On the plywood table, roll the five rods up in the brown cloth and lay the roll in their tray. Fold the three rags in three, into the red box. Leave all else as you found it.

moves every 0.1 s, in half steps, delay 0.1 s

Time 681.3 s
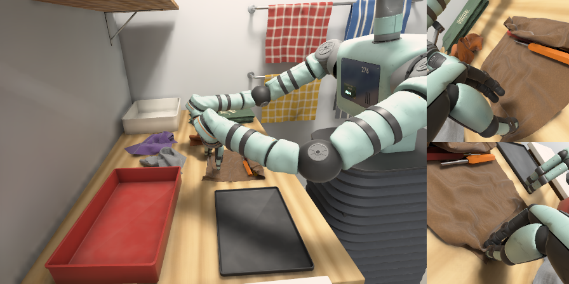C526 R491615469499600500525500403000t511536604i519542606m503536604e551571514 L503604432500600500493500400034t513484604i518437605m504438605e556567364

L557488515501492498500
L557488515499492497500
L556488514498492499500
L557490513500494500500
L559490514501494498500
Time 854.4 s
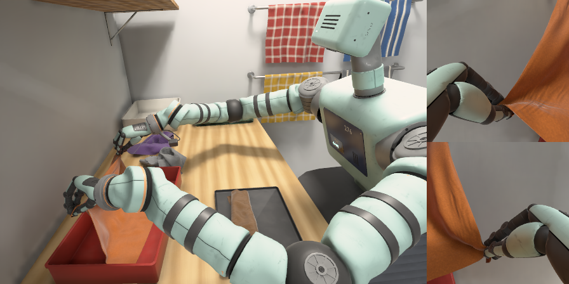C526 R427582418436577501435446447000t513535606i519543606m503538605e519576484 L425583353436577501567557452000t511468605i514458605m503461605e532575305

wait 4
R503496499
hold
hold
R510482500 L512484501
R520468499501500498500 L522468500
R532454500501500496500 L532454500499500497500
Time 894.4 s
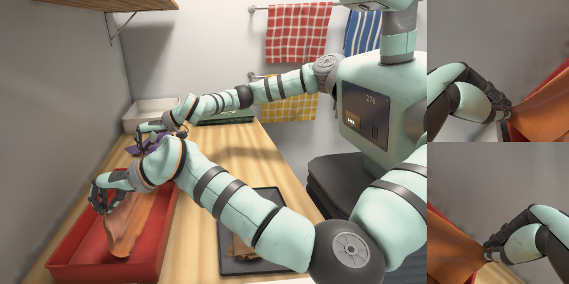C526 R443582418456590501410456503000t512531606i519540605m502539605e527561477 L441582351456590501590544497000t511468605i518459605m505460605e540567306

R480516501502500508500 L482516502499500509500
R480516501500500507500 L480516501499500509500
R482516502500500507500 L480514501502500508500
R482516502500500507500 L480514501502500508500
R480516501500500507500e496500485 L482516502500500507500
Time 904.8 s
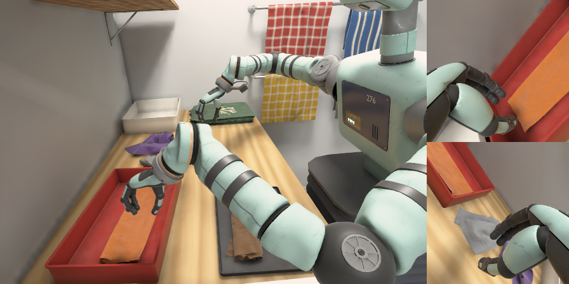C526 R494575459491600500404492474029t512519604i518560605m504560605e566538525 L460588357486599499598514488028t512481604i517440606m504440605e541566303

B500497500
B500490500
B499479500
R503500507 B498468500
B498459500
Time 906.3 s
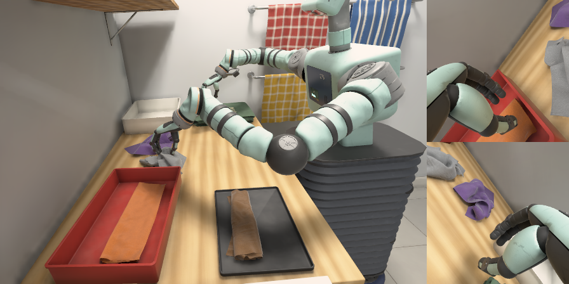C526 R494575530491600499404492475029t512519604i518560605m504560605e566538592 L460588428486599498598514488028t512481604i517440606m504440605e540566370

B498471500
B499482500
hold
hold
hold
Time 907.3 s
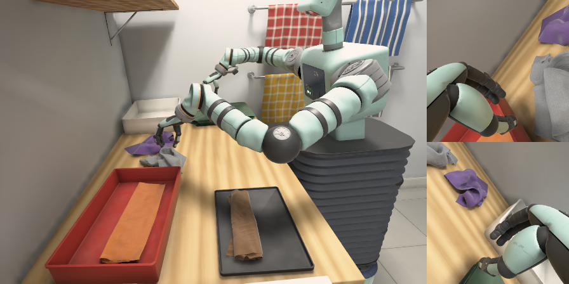C526 R494575541491600500404492475029t512519604i518560605m504560605e566538606 L460588438486599499598514488028t512481604i517440606m504440605e540566384

hold
hold
hold
L501506498
L499516497499502497500
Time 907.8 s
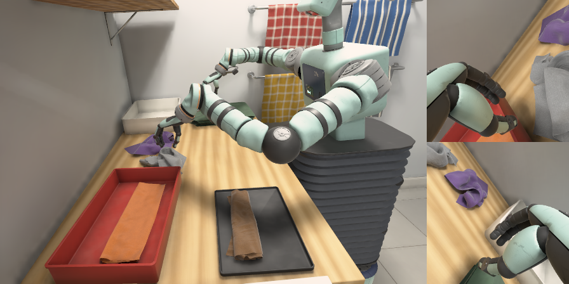C526 R494575540491600500404492475029t512519604i518560605m504560605e566538606 L460588438486599499598514488028t512481604i517440606m504440605e540566384

L497526498501502496500
L495534497502502494500
L493536495502504494500
L495536494499504494500
L496536495499504494500
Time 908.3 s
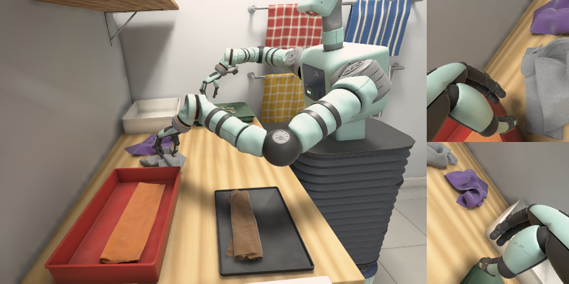C526 R494575540491600500404492475029t512519604i518560605m504560605e566538606 L458597437491600500598509485028t512481604i517440606m504440605e541568385

L495536497501504496500
L495536497502502494500
L498536496500502493500
L499536497501502496500
L499536497501500496500
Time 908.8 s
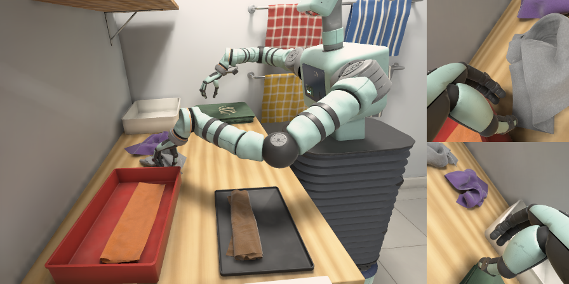C526 R494575540491600500404492475029t512519604i518560605m504560605e566538606 L457609436498600500598502482028t512481604i517440606m504440605e541571388

L501528498
L501516498499500497500
L503506499
hold
hold
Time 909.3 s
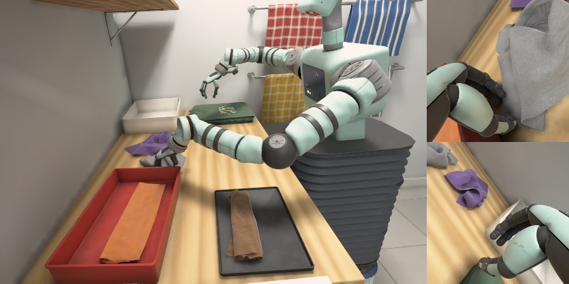C526 R494575540491600500404492475029t512519604i518560605m504560605e566538606 L456615436500600500598500482028t512481604i517440606m504440605e541573390

hold
L501498498
L501500498
L503502499
L503502499
L501500498
L502502497
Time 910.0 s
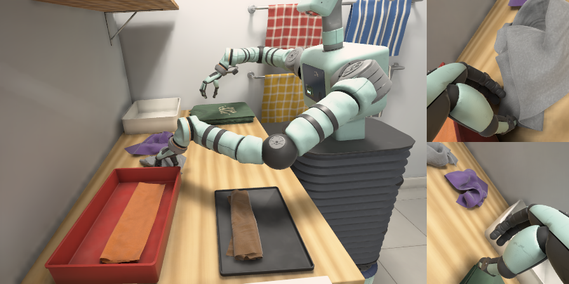C526 R494575540491600500404492475029t512519604i518560605m504560605e566538606 L456616436500600500598500482028t512481604i517440606m504440605e541574390

hold
hold
hold
Lt500499500i500502500m500501500
L503502499500500500500t500495500i500506500m500505500
hold
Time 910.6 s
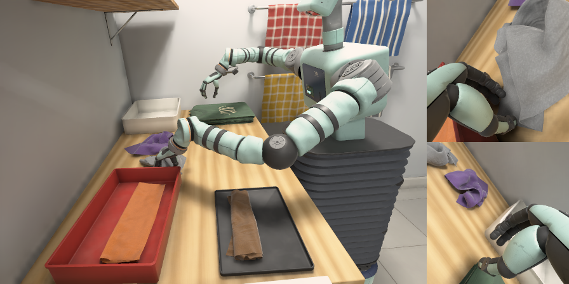C526 R494575541491600500404492475029t512519604i518560605m504560605e566538606 L456616436500600500598500482027t512481604i518441606m504441605e541574390

Li500506500m500505500
Lt500496500i500506500m500505500
Li500506500m500505500
Lt500496500i500507499m500505499
Lt500496500i500507499m500506499
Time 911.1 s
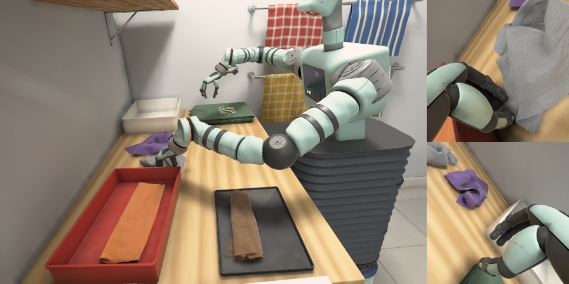C526 R494575541491600500404492475029t512519604i518560605m504560605e566538606 L456616436500600500598500482013t513475604i517449606m504449605e541574390

Lt500496500i500506500m500505500
Lt500496500i500505500m500504500
Lt500495500i500505500m500504500
Lt500495500i500506499m500505500
Lt500495500i500506498m500505500
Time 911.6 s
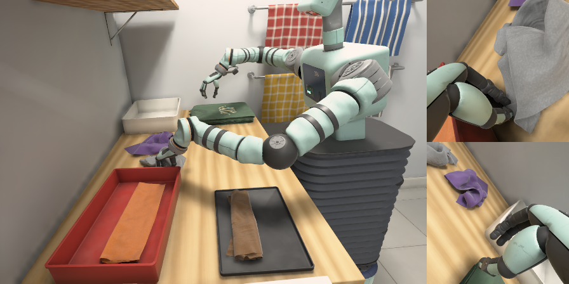C526 R494575541491600500404492475029t512519604i518560605m504560605e566538606 L456616436500600500598500482002t513470605i518456606m504456605e541574390

Lt500498500m500505500
Lt500493498m500502499
Lt501487495i499509496m500504497
Lt502481493i498513495m500506496
Lt502480492i498514494
Lm501506497
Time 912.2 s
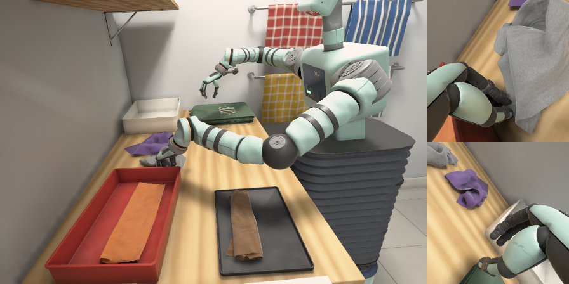C526 R494575540491600500404492475029t512519604i518560605m504560605e566538606 L456616436500600500598500482000t512470605i518457606m503458605e541574390

hold
hold
hold
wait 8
L504494498
L505488496
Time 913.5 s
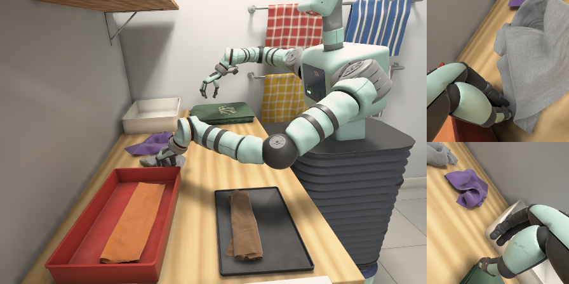C526 R494575541491600500404492475029t512519604i518560605m504560605e566538606 L456616436500600500598500482000t511470605i515457605m504458605e541574390

L507480497
L510472500
L510470500
L508470498
L507472500
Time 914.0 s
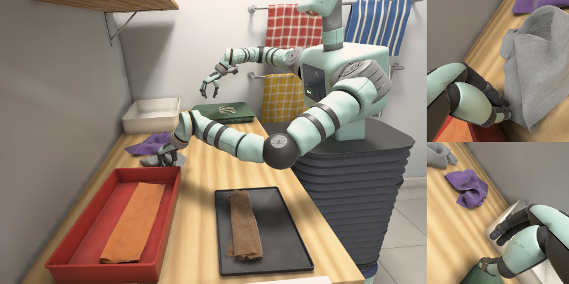C526 R494575540491600500404492475029t512519604i518560605m504560605e566538606 L458609436500600500598500482000t511470605i515457605m504459605e541572388

L509474501
L508478498
L506484499
L503490499
hold
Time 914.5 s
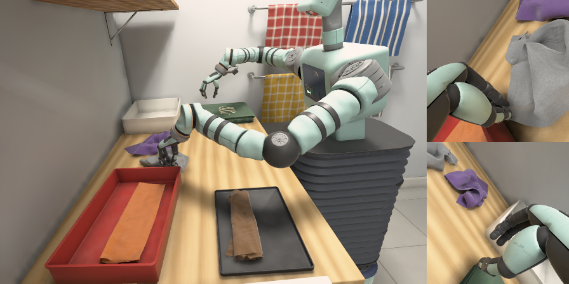C526 R494575540491600500404492475029t512519604i518560605m504560605e566538606 L459605436500600500598500482000t511470605i515457605m504459605e541571387

hold
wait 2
L513484499501500503500
L523470502499502504500
L533458506499502504500
L539448507499502504500
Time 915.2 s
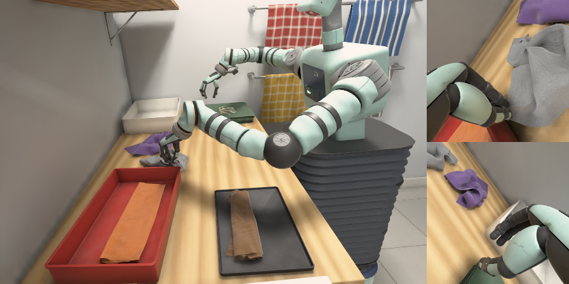C526 R494575540491600500404492475029t512519604i518560605m504560605e566538606 L461602437498600500598502481000t511470605i515457605m504459605e542570385

L541444507501502506500
L541444507502502504500
L541444507501502503500
L540444508499502504500
L541444511499504504500
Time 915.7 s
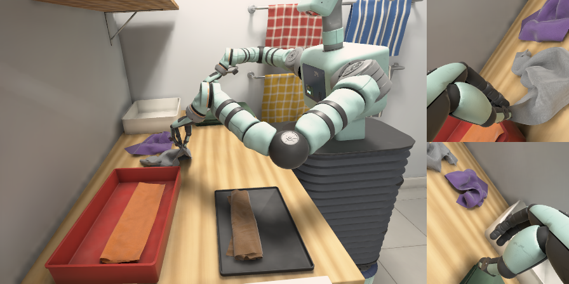C526 R494575540491600500404492475029t512519604i518560605m504560605e566538606 L472587439493600500598507480000t511469605i515457605m504459605e543566379

L540442516499504504500
L539442517499504504500
L537444521499506504500
L536444522498506506500
L538446522498504506500
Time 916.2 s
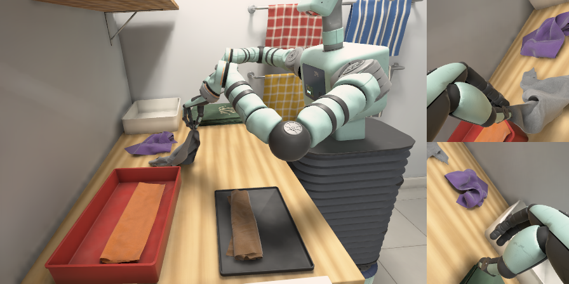C526 R494575540491600500404492475029t512519604i518560605m504560605e566538606 L482572444488599499596512476000t511470605i515457605m504459605e542559376

L538446522499504504500
L536444522501506506500
L536444522501506506500
L537446523499506504500
L535446527498506506500
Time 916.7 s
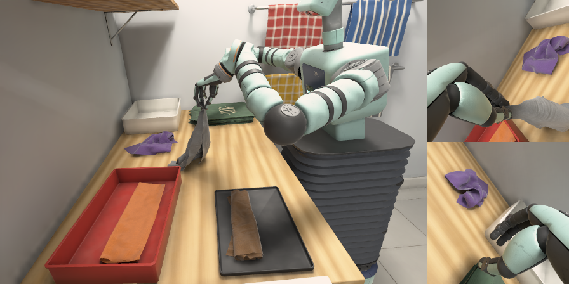C526 R494575540491600500404492475029t512519604i518560605m504560605e566538606 L492558450481598499594518471000t511470605i515457605m504459605e539549377

L530446530499506504500
L527448535498506503500
L524450539498506503500
L523450540499508502500
L523450540499508502500e484466537
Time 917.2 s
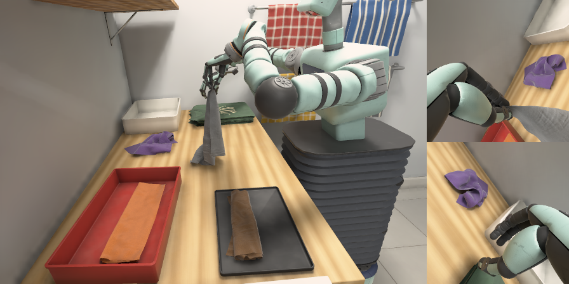C526 R494575540491600500404492475029t512519604i518560605m504560605e566538606 L499544459477597499591521465000t511470605i515457605m504459605e535535383

L523450540499508504500
L522450542499508504500
L521450544498508503500
L519452542499508502500
L515452545499508502500
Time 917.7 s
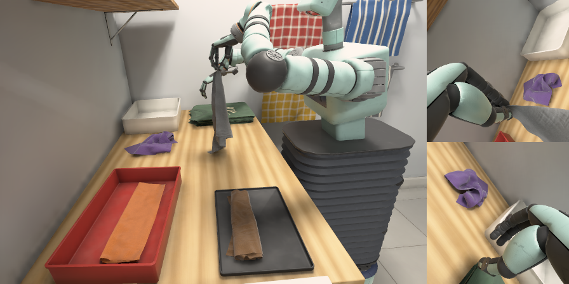C526 R494575540491600500404492475029t512519604i518560605m504560605e566538606 L505531472474597498588523458000t511470605i515457605m504459605e531523394

L511454547499508502500e492474553
L511456547500508500500
L510456546500508500500
L509464536499506502500
L506476523499504502500
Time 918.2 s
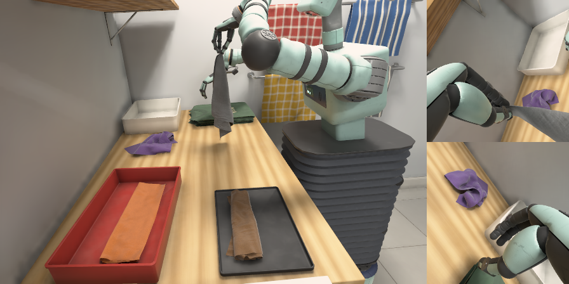C526 R494575541491600500404492475029t512519604i518560605m504560605e566538606 L508518485474597499584522451000t511470605i515457605m504459605e530513408

L503486509
L503494499502502501500
hold
hold
hold
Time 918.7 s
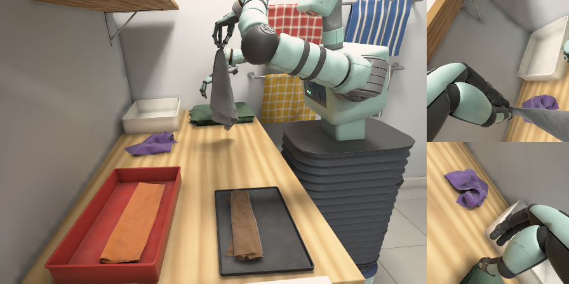C526 R494575540491600500404492475029t512519604i518560605m504560605e566538605 L508516489474597499583522449000t511470605i515457605m504459605e531511411

hold
hold
hold
hold
hold
